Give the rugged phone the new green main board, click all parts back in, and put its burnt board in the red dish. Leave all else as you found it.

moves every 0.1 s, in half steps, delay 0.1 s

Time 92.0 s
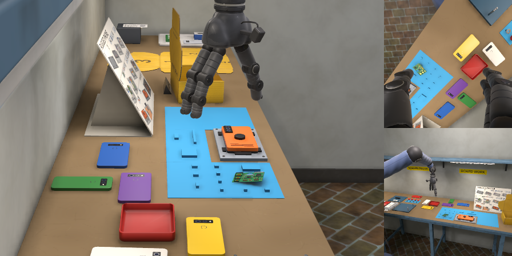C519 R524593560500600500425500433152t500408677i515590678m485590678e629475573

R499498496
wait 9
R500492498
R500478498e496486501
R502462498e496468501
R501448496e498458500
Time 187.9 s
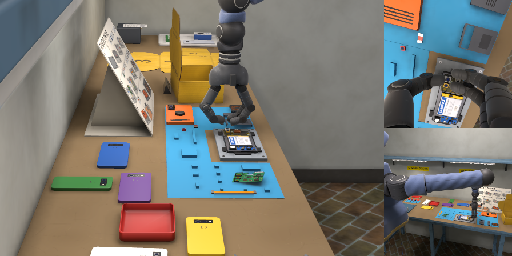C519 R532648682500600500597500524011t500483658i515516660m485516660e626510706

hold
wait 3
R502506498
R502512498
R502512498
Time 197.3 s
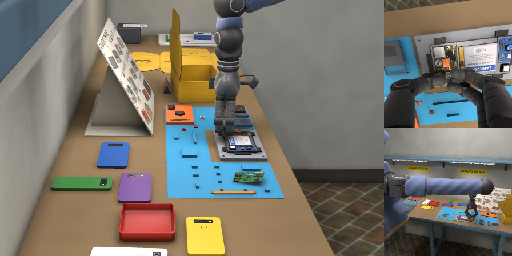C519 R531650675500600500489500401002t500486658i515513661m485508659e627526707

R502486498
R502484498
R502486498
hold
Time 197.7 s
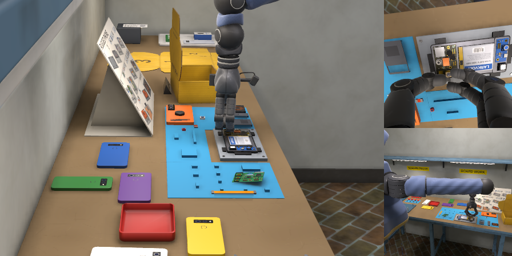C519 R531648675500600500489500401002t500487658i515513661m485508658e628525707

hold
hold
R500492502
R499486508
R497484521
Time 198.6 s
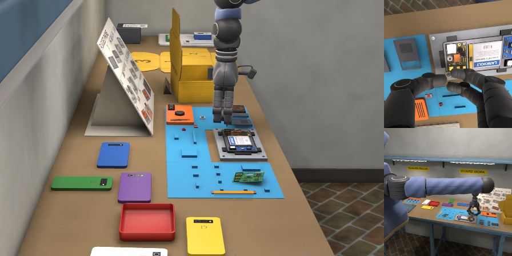C519 R529645686500600500489500401002t500487658i515513661m485508658e628521708

R482502585
R487518577t500503499i500494497
R488530560
R495538533
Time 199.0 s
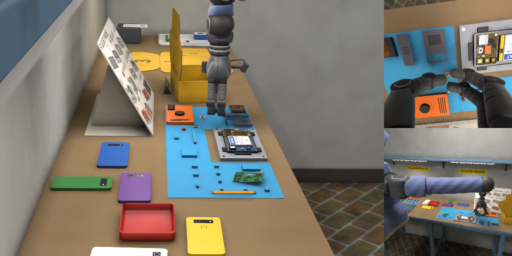C519 R525647703501600499489499401002t500487659i515513661m485508658e626523706

R500532512
R502522500
R501512496
R501504496
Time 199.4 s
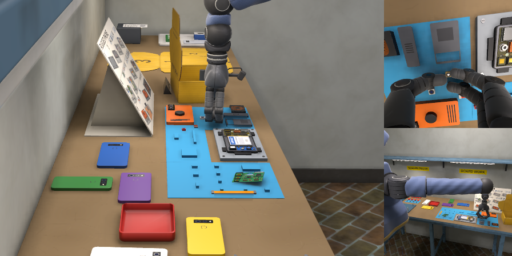C519 R525654706501600500489500401002t500486659i515513661m485508658e625526706

R502500498
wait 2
Rt500502499i500497498
R502496498t500500499i500499500
R502490498t500498500i500502500m500502500
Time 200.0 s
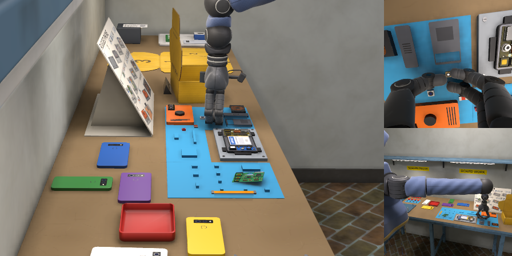C519 R525655706501600500489500401002t500486659i515513661m485508658e625526706

R501480496500498502500t500497500i500503500m500503500
R505466491500494502500m500505500
R512456486500490500500m500505501e505480505
R528456468500488500500i500500499e516476512
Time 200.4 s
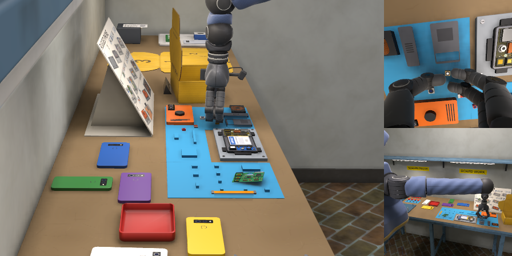C519 R525650705500600500492500400008t500484659i515516661m485511658e628523707

R543462449500484500500
R556474436500482500500m500501501
R563492429500482498500m500501501
R561498429500482498500
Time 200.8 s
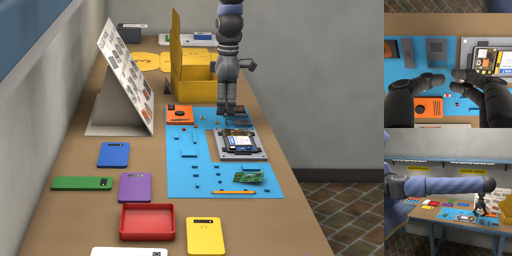C519 R535644694499600501504501400009t500483659i515515660m485514660e636519712

R557500433498482498500
R548502443498484498500
R536504457500488498500e510502503
R521508475e502500500
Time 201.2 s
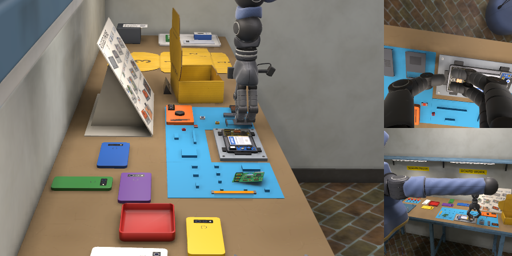C519 R545645682500600500516501401009t500483659i515515660m485514660e641520714

R510510486
R505508493
R500502498
hold
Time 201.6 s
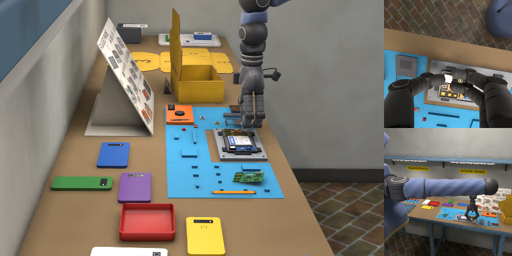C519 R547647679500600501517501401009t500483659i515515660m485515660e641520714

hold
hold
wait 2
R501502496t500496500i500504500m500504500e494498497
R501506494500502500500e494500501
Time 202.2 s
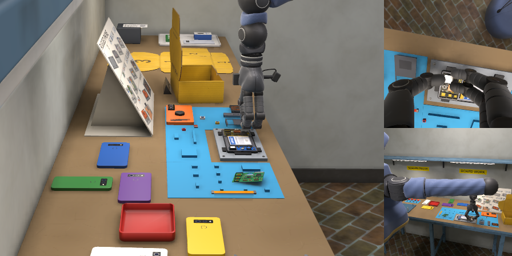C519 R547648679500600500517500401009t500483659i515515660m485515660e640520713

R501508494i500503500m500504500e494504501
R504508497
R502502498
R504502497
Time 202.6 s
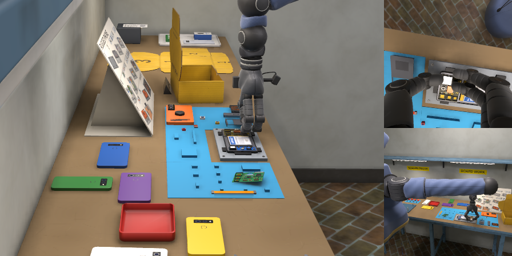C519 R547650679501600500516500401017t500479659i515519660m485519660e640520713

R502500498
hold
hold
hold
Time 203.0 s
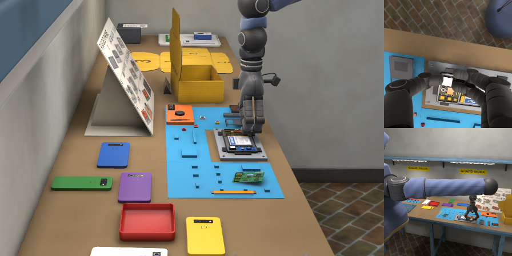C519 R547651679501600500516500401017t500480659i515519660m485519660e640521713

Rt500502499
Rt500504498i500498499m500498499
Rt500505500i500497500m500497500
Rt500501500i500499500m500499500
Rt500502499i500499499m500499499
hold
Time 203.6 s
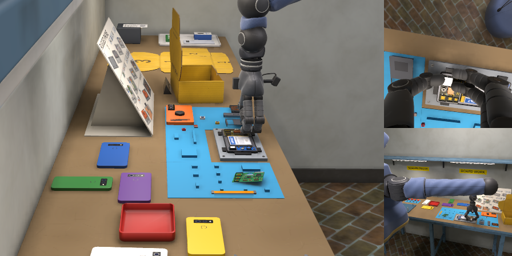C519 R547651679501600500516500401013t500482659i515517660m485517660e640521713

Rt500503498i500498499m500498499
R501492496t500503499
R501488496
R502486498
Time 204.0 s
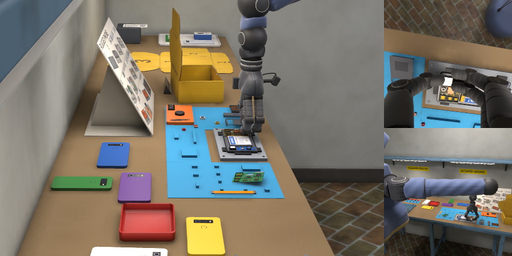C519 R547650679500600500516500401010t500483658i515515659m485517659e640520713

R502486498t500502499
R502484498i500499500m500499500
R502488498t500500501i500499501m500498501
R502492500i500500501m500500501
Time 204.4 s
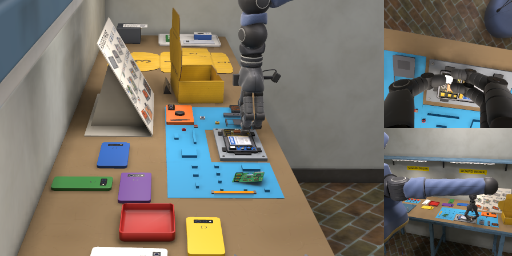C519 R547648679500600500516500401007t500485657i515514659m485515659e640519713

Rt500502500i500499500m500499500
Rt500500501i500500501
Rm500499500
Ri500500501
Rt500499500
Rt500498500i500501500m500502501
Rt500494500i500505500m500505501
Rm500505500
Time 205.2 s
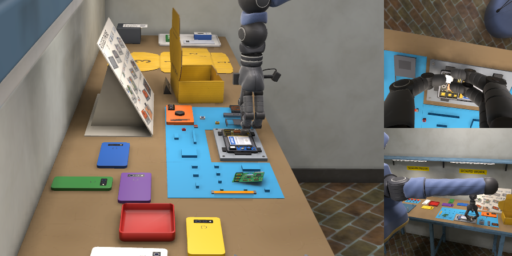C519 R547648679501600500516500401008t500484659i515515660m485515660e640519713

hold
hold
hold
hold
R499498496500506500500
